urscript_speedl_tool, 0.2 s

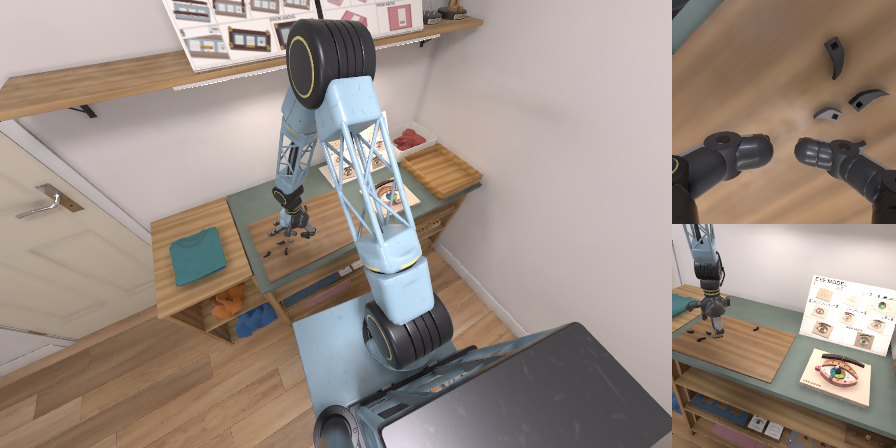R -165 838 552, 0 100 -1, -97 1 23, 16, tips 0 -21 158, 30 123 159, 0 18 160, -30 123 159. Camera 903, 0 81 59, 100 0 0

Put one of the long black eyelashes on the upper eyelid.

speedl(in_tool([0.167, 0.204, 0.005, -0.03, -0.01, 0.25]), a=5)
rq_move(229)
set_thumb([0.000, 0.000, 0.000])
set_index([0.000, 0.000, 0.000])
set_middle([0.000, 0.000, 0.000])
set_ring([0.000, 0.000, 0.000])
